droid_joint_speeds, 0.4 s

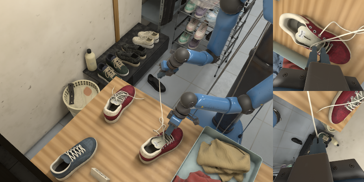R joints 0 -6 133 -22 -110 -72, 408 -294 979, 25 -35 -90, 83 -40 39, 2. L joints -29 19 93 -14 -92 -41, 577 1 936, 41 5 -91, -84 -38 -39, 12. Torso joints 720. Base. Camera 1045 342 2039, -35 -47 -81, -82 57 2

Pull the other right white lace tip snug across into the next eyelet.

[0.00, 0.00, 0.00, 0.00, 0.00, 0.00, 1.00, -0.11, 0.10, -0.24, -0.12, 0.20, -0.94, 0.87, 0.000, 0.000, 0.000, 0.000]
